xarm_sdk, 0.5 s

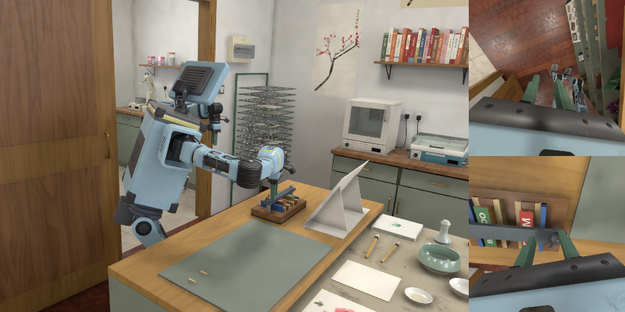R 468 -297 123, 0 1 -100, -59 -81 -1, 46. L 342 307 240, 0 0 -100, 1 -100 0, 30. Base. Camera -267 -1772 742, 33 91 -26, 94 -33 4
right.set_servo_cartesian([468.1, -297.2, 123.4, -179.7, 0.2, -36.2])
right.set_gripper_position(352)
left.set_servo_cartesian([342.4, 307.4, 240.0, -179.9, 0.1, 0.5])
left.set_gripper_position(232)
base.move(0.0, 0.0, 0.0)

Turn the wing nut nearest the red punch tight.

right.set_servo_cartesian([433.8, -266.3, 122.9, -179.9, 0.3, -21.4])
right.set_gripper_position(355)
left.set_servo_cartesian([341.9, 306.9, 240.4, -179.9, 0.1, 0.5])
base.move(0.0, -0.1, 0.0)
